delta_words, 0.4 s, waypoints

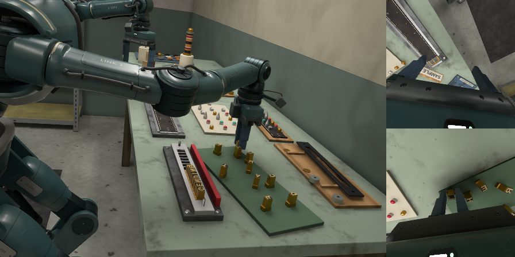R 186 366 871, 0 100 0, 20 0 -98, 22. L -173 267 1277, -1 100 0, -83 0 56, 110. Base. Camera 1201, 5 36 93, 99 -14 0

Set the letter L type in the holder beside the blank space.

R down 1 close 14 B500500500
